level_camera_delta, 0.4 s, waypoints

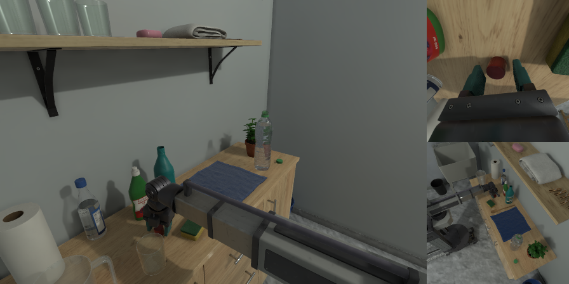R -216 578 590, -14 98 10, 96 16 -22, 55. Base. Camera 608, -1 39 92, 100 4 0

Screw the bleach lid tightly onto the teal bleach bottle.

R496503503489500484500
